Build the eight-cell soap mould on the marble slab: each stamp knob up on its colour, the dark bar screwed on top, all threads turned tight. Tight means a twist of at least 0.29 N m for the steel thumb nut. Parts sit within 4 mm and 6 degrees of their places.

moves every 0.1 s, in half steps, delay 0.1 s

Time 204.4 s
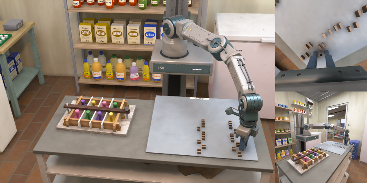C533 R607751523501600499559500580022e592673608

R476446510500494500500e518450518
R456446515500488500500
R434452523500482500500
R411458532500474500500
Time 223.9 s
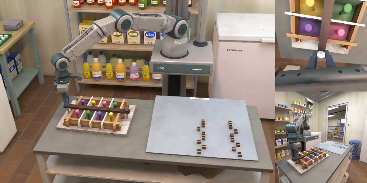C533 R405736592499600499497499400023e475647637

R500502500500614500500
R500502500500616500500
R500502500500614500500
R500502500500614500500
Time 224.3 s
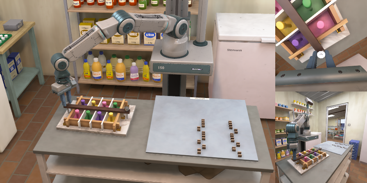C533 R405736592499600500429499430023e477648633

R500502500500614500500
R500502500500616500500
R500502500500616500500e514512482
R500502500500614500500
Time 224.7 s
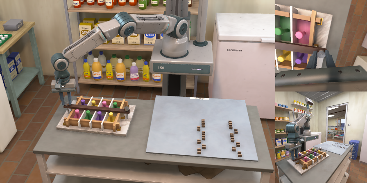C533 R405736592499600500400499504023e479650630

R500502500500614500500
R500502500500614500500
R498502502500614500500
R498502502500614500500
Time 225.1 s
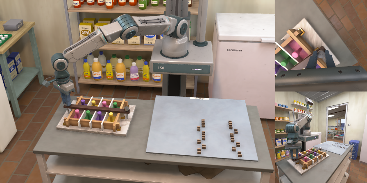C533 R405736592500600500435500576023e481652627

R498502502500616500500
R498502502500616500500e512516484
R498502502500614500500
R498502502500614500500
